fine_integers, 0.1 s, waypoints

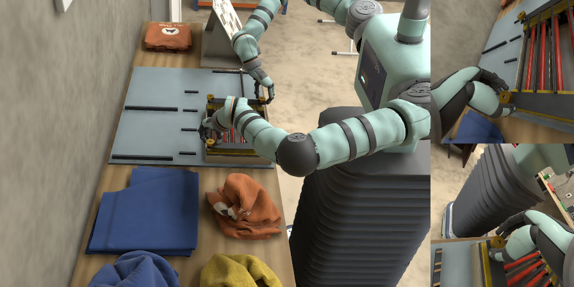R 342 -241 83, 0 0 -100, -71 71 0, 27, tips 12 19 104, 20 58 105, 5 59 105. L 524 -1 82, -1 0 -100, -70 71 1, 27, tips 13 -20 105, 20 -60 106, 5 -59 105. Base. Camera 562 979 927, -4 -75 -66, -100 1 5
34215,-24126,8304,-11995,29028,71,2706,1176,1856,10428,1986,5777,10530,538,5866,10523,52441,-140,8152,11879,-28973,-133,2708,1310,-1983,10459,2034,-5997,10580,543,-5905,10526,0,0,0

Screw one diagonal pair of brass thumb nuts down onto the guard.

34204,-24182,8239,-15473,27338,-26,2692,1194,1917,10433,1984,5787,10529,536,5876,10519,52615,-153,8232,15403,-27286,-38,2701,1296,-1959,10460,2023,-6069,10586,543,-5892,10517,3,8,1
